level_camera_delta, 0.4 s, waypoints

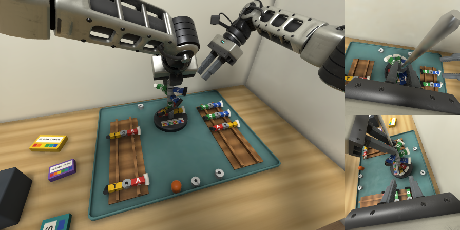R 105 248 492, -62 77 -18, -27 0 96, 34. L -7 250 446, -11 77 63, 98 0 17, 23. Base. Head -12 42. Camera 429, 0 66 75, 100 0 0

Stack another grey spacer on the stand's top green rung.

R500500500 L500503500500501501477 B500500500 E499499
